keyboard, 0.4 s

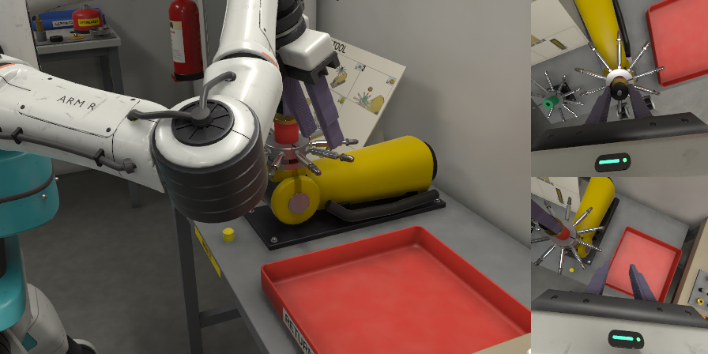R 72 300 759, 33 91 25, 61 0 -80, 46. L 29 328 970, 0 100 0, 20 0 -98, 40. Camera 581, -1 44 90, 100 3 0

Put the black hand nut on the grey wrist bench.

L> w1 q47 x39
